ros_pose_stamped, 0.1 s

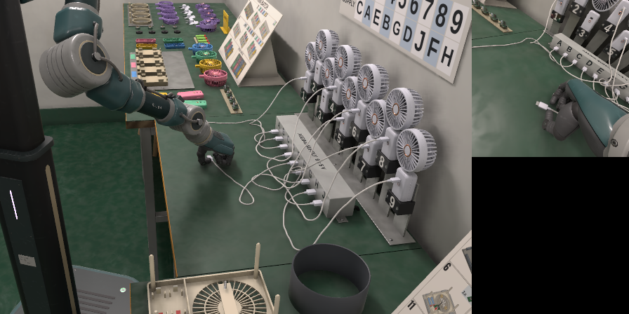R 140 -418 795, 19 16 -97, 65 -76 0, 5, tips 18 32 106, 18 62 107, 6 43 74, -10 40 66, -21 39 60. Base. Camera -937 -696 1470, 85 17 -51, 22 -97 4
pose: {position: {x: 0.1396, y: -0.4176, z: 0.7952}, orientation: {x: -0.932, y: -0.342, z: -0.117, w: 0.042}}
gripper: {position: 0.0051}
thumb: {thumb_x: 0.0176, thumb_y: 0.0324, thumb_z: 0.1058}
index: {index_x: 0.0180, index_y: 0.0617, index_z: 0.1074}
middle: {middle_x: 0.0064, middle_y: 0.0434, middle_z: 0.0742}
ring: {ring_x: -0.0099, ring_y: 0.0398, ring_z: 0.0662}
little: {little_x: -0.0211, little_y: 0.0394, little_z: 0.0597}
base: {forward: 0.0000, left: 0.0000, turn_left: 0.000}

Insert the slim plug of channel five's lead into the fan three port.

pose: {position: {x: 0.1396, y: -0.4172, z: 0.7928}, orientation: {x: -0.932, y: -0.342, z: -0.117, w: 0.042}}
gripper: {position: 0.0013}
thumb: {thumb_x: 0.0177, thumb_y: 0.0353, thumb_z: 0.1067}
index: {index_x: 0.0180, index_y: 0.0582, index_z: 0.1083}
middle: {middle_x: 0.0061, middle_y: 0.0441, middle_z: 0.0739}
ring: {ring_x: -0.0099, ring_y: 0.0400, ring_z: 0.0665}
little: {little_x: -0.0206, little_y: 0.0394, little_z: 0.0592}
base: {forward: 0.0001, left: -0.0001, turn_left: 0.000}
